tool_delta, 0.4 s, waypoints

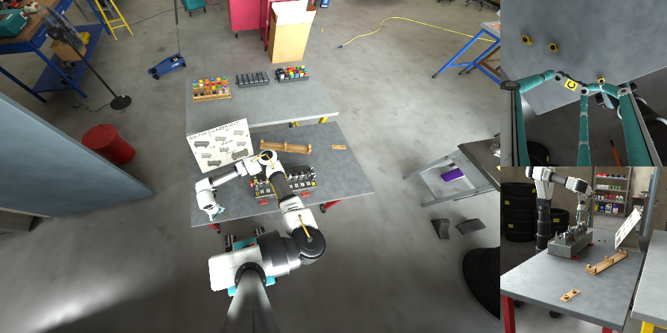R -214 1081 224, -1 100 0, 73 0 -68, 54, tips 0 -72 199, 12 8 201, -12 8 201. Base. Camera 1140, 0 89 46, 100 0 0

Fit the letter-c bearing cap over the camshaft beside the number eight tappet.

R619565417500500515485t500508501i491495497m508495497 B500500500
